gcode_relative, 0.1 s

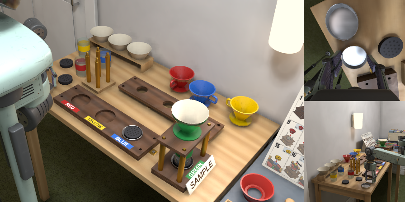R 462 281 28, 0 0 -100, 94 -34 0, 70. Base. Camera -180 -765 906, 62 48 -62, 65 -76 6

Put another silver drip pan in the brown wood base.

G91 G1 X1.1 Y-6.7 Z10.4 A0.0 B0.0 C0.0 S65.6
